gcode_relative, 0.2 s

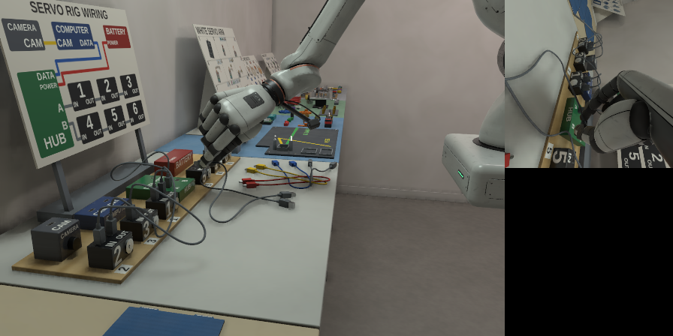R 708 54 88, 67 -4 -74, 23 96 15, 0, tips 31 58 176, 31 90 179, 8 53 98, -14 52 85, -30 52 79. Base. Camera 393 976 344, 22 -94 -28, -97 -23 1

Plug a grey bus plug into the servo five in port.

G91 G1 X-3.6 Y5.3 Z1.5 A-2.1 B3.9 C6.0 S0.0
